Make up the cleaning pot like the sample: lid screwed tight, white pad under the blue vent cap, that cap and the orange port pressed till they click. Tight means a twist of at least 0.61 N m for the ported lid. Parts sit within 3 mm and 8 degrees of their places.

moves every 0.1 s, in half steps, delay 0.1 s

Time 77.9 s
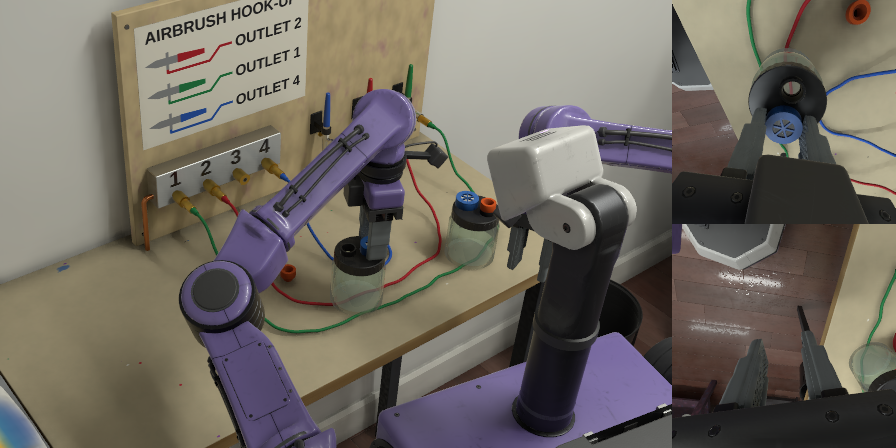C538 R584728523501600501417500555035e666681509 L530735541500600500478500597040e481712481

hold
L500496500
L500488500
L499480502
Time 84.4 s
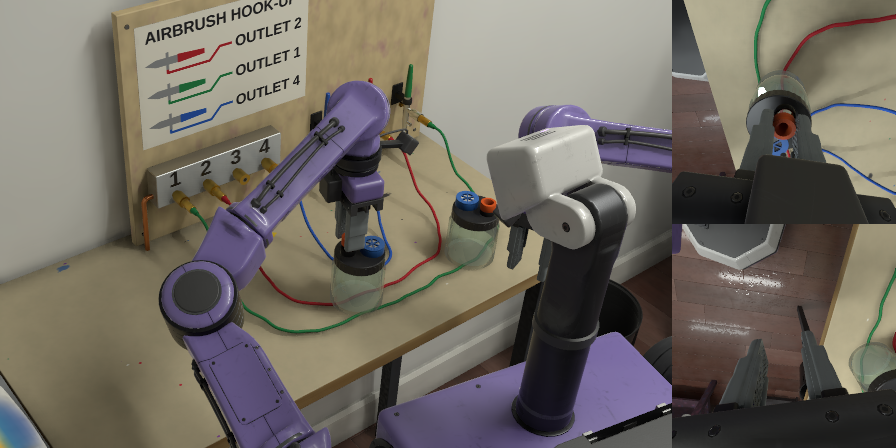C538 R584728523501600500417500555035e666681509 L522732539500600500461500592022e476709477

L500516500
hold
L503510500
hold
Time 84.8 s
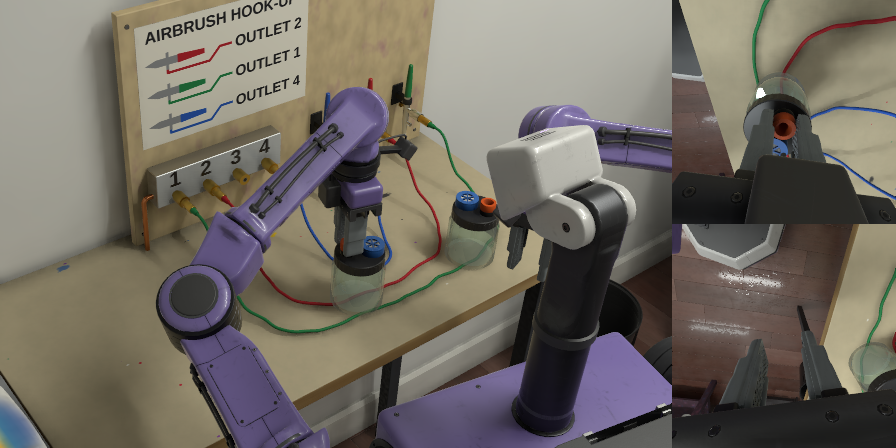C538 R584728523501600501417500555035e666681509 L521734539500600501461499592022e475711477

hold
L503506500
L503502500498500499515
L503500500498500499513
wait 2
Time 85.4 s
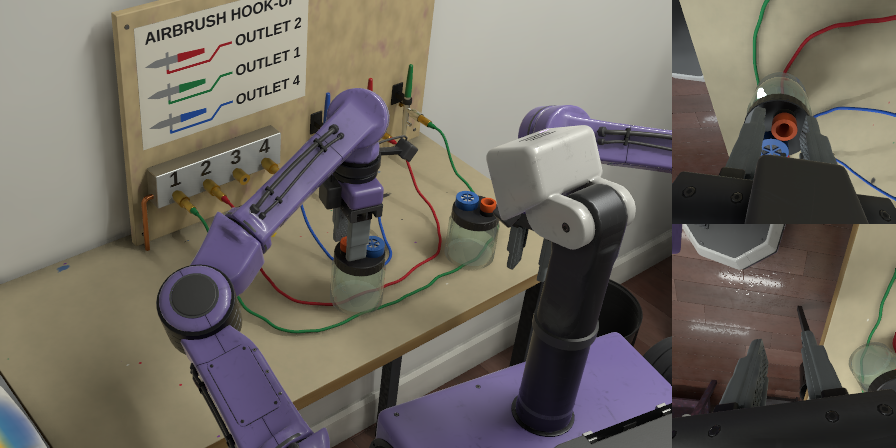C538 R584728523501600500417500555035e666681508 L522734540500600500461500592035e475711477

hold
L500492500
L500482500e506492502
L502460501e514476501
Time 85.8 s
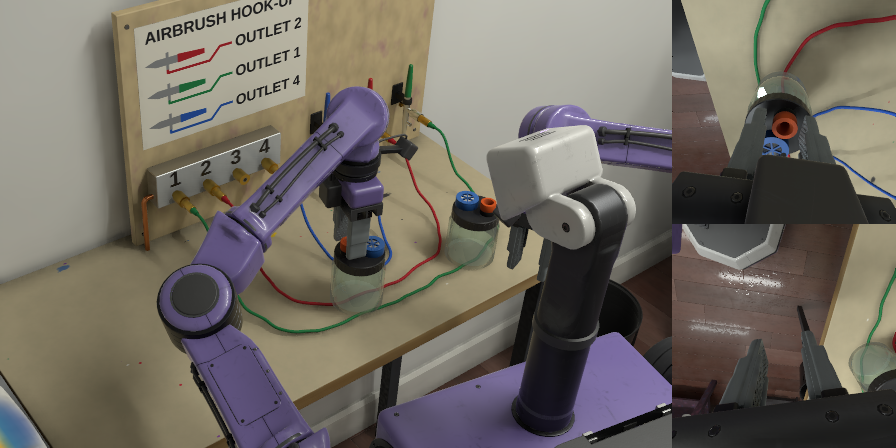C538 R584728523501600500417500555035e666681508 L522734539501600500461500592035e475710477

L506440502
L513418506
L519402508500500500540
L524398509500500500540
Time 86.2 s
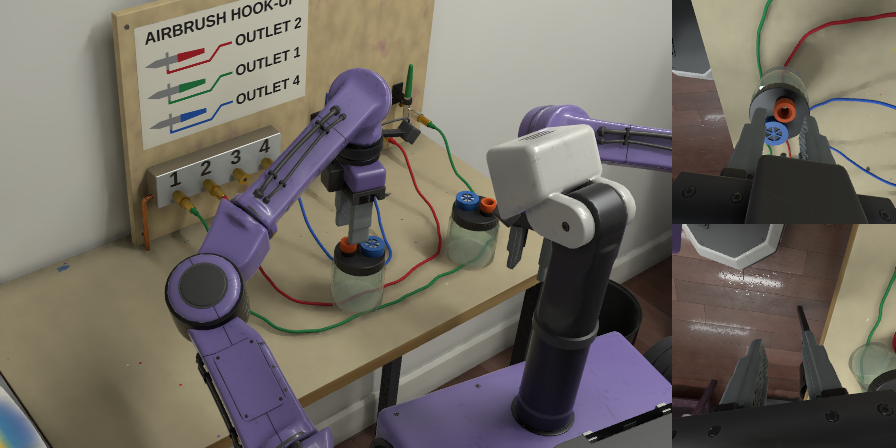C538 R583728523501600500417500555035e666681509 L522725540501600500461500592035e478705477

L525404510500500500540
L519424508502500501523
L515446507
L508470503
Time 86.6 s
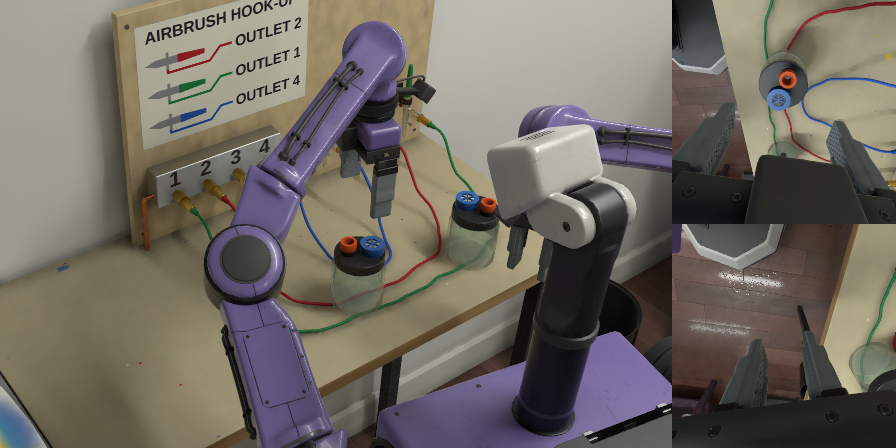C538 R584728523501600501417500555035e666681509 L526710541501600500461501592094e489693476

L504486501
hold
hold
hold
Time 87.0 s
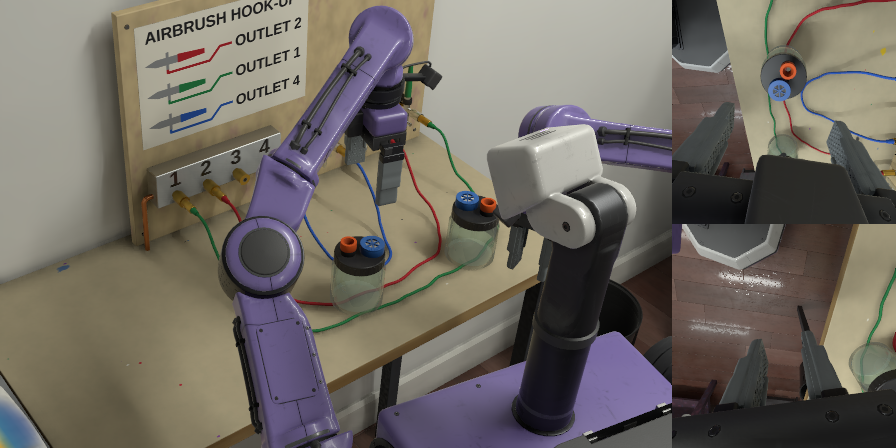C538 R584728523501600500417500555035e666681509 L527706542500600500461500592094e493690476

hold
hold
hold
hold
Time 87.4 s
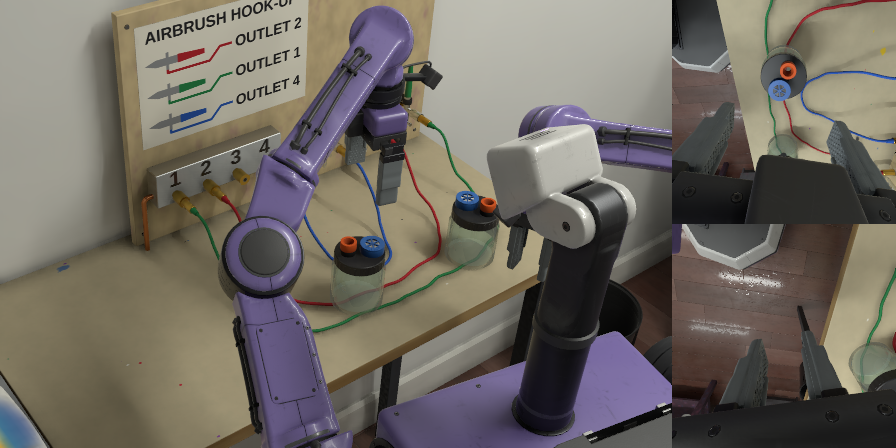C538 R584728523501600500417500555035e666681509 L527706542500600500461500592094e493690476

hold
hold
hold
hold
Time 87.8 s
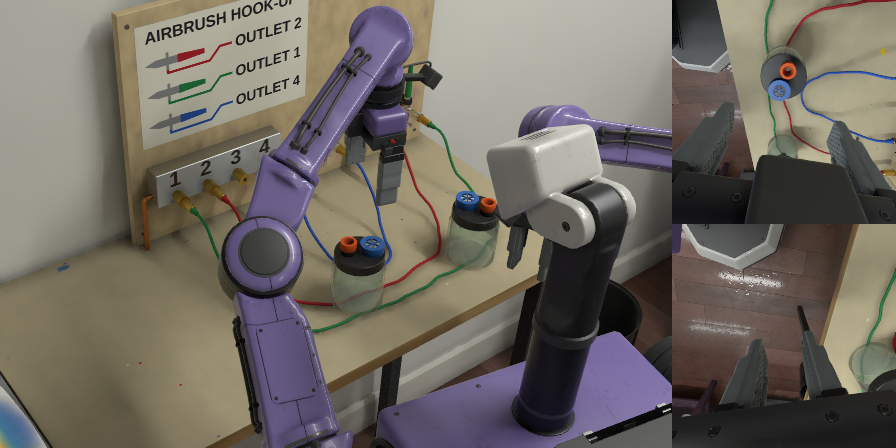C538 R584728523501600500417500555035e666681509 L527706542500600500461500592094e493690476

done
